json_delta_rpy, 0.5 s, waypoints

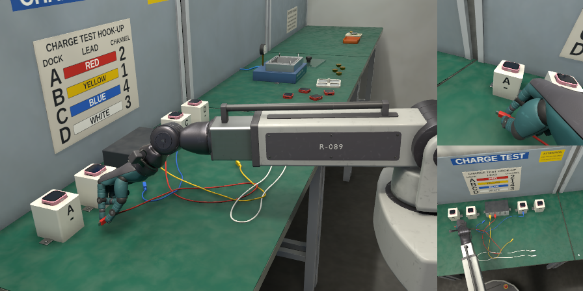R 738 48 50, 16 45 -88, 94 -33 0, 0, tips 16 42 122, 16 60 122, 6 34 80, -8 29 65, -17 31 57. Base. Camera 337 857 590, 15 -90 -40, -99 -15 -3

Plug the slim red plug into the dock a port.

{"arm": {"position": {"x": -3.0, "y": 4.2, "z": 26.7}, "rotation": {"roll": 14.8, "pitch": 6.1, "yaw": -10.5}, "thumb": {"thumb_x": -0.6, "thumb_y": 9.1, "thumb_z": -3.3}, "index": {"index_x": 1.0, "index_y": -7.5, "index_z": -1.9}, "middle": {"middle_x": 0.4, "middle_y": -1.1, "middle_z": -5.5}, "ring": {"ring_x": 0.0, "ring_y": 1.0, "ring_z": -2.0}, "little": {"little_x": 0.5, "little_y": 0.1, "little_z": 0.9}}, "base": {"forward": 0.0, "left": -0.1, "turn_left": 0.0}}
